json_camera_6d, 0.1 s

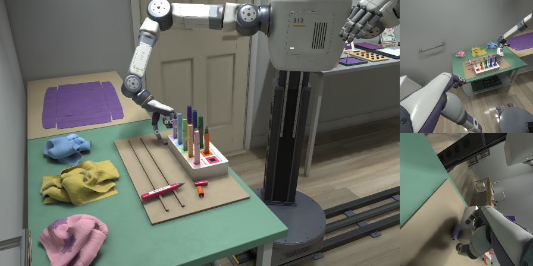R -120 7 1342, 18 98 -4, 96 -16 24, 33, tips 15 14 124, 15 80 125, 7 43 74, -10 40 66, -21 39 59. L 459 -298 1043, -13 69 71, 85 -29 45, 96, tips 15 12 123, 21 -106 124, 4 -106 125, -13 -107 122, -28 -104 102. Base. Camera 1456, 0 -89 -45
{"right": {"position": [-0.120, 0.007, 1.342], "rotation": [-0.234, 0.080, 0.969, 0.956, -0.161, 0.244], "gripper": 0.033, "thumb": [0.015, 0.014, 0.124], "index": [0.015, 0.080, 0.125], "middle": [0.007, 0.043, 0.074], "ring": [-0.010, 0.040, 0.066], "little": [-0.021, 0.039, 0.059]}, "left": {"position": [0.459, -0.298, 1.043], "rotation": [-0.516, -0.658, 0.549, 0.846, -0.291, 0.447], "gripper": 0.096, "thumb": [0.015, 0.012, 0.123], "index": [0.021, -0.106, 0.124], "middle": [0.004, -0.106, 0.125], "ring": [-0.013, -0.107, 0.122], "little": [-0.028, -0.104, 0.102]}, "base": [0.000, 0.000, 0.000]}

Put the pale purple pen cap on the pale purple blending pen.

{"right": {"position": [-0.120, 0.008, 1.343], "rotation": [-0.234, 0.074, 0.969, 0.957, -0.156, 0.243], "gripper": 0.033, "thumb": [0.015, 0.014, 0.124], "index": [0.015, 0.080, 0.125], "middle": [0.007, 0.043, 0.074], "ring": [-0.010, 0.040, 0.066], "little": [-0.021, 0.039, 0.059]}, "left": {"position": [0.459, -0.298, 1.044], "rotation": [-0.516, -0.658, 0.549, 0.846, -0.290, 0.447], "gripper": 0.096, "thumb": [0.015, 0.012, 0.123], "index": [0.021, -0.106, 0.124], "middle": [0.004, -0.106, 0.125], "ring": [-0.013, -0.107, 0.122], "little": [-0.028, -0.104, 0.102]}, "base": [0.000, 0.000, 0.000]}
